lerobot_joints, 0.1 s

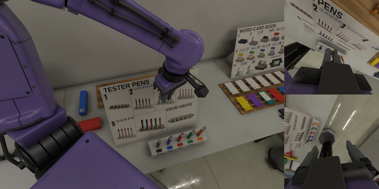R joints 170 39 42 112 -1 -108 80, 379 -189 417, 0 0 -100, 0 -100 0, 94. L joints 167 19 32 125 -13 -69 137, 380 139 277, 3 8 -100, 94 -34 0, 11. Torso joints 765. Base. Head 36 54. Camera 109 42 671, 48 35 -81, 59 -81 0
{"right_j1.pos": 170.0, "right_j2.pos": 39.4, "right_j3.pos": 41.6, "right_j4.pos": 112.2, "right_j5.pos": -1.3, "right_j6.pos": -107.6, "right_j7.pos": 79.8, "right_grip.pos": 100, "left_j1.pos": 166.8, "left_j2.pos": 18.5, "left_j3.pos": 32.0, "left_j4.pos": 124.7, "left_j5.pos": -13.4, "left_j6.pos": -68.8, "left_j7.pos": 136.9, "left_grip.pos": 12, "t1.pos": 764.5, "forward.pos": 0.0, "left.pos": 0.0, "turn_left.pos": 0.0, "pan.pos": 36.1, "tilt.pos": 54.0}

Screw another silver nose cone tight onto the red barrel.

{"right_j1.pos": 170.0, "right_j2.pos": 39.4, "right_j3.pos": 41.6, "right_j4.pos": 112.1, "right_j5.pos": -1.3, "right_j6.pos": -107.6, "right_j7.pos": 79.8, "right_grip.pos": 100, "left_j1.pos": 161.2, "left_j2.pos": 8.7, "left_j3.pos": 37.8, "left_j4.pos": 124.6, "left_j5.pos": -13.5, "left_j6.pos": -58.5, "left_j7.pos": 143.7, "left_grip.pos": 0, "t1.pos": 764.1, "forward.pos": 0.0, "left.pos": 0.0, "turn_left.pos": 0.0, "pan.pos": 35.9, "tilt.pos": 53.9}
